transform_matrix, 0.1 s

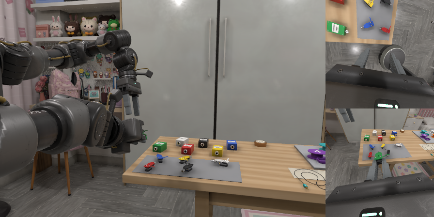R 452 275 161, 17 91 -37, 96 -6 28, 13. L 342 542 188, 22 -26 -94, -14 -96 23, 56. Camera 674 -374 348, -23 96 -15, 97 23 0
right matrix: -0.235 0.957 0.170 0.452 0.404 -0.063 0.913 0.275 0.884 0.284 -0.372 0.161; gripper: 0.013
left matrix: 0.964 -0.142 0.223 0.342 -0.082 -0.962 -0.260 0.542 0.251 0.233 -0.939 0.188; gripper: 0.056

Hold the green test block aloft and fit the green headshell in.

right matrix: -0.235 0.957 0.170 0.452 0.404 -0.063 0.913 0.275 0.884 0.283 -0.371 0.160; gripper: 0.000
left matrix: 0.909 -0.376 0.179 0.347 -0.331 -0.913 -0.238 0.565 0.252 0.157 -0.955 0.186
